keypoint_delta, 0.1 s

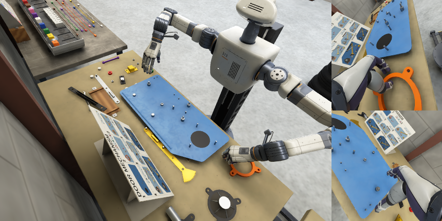R -29 664 878, 0 100 0, -44 1 -90, 96, tips 15 -12 123, 21 106 124, 4 106 125, -13 107 122, -28 104 102. L 366 808 377, -1 100 0, 93 1 -37, 28, tips 15 -25 124, 24 -68 125, 6 -68 125, -10 -41 66, -21 -39 59. Base. Camera 826, 5 77 63, 100 -6 0

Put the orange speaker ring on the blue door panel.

R500500500t500500500i500500500r500500500l500500500 L500507500504500498496500502i500500500m500500500r500500501l500500500 B500500500
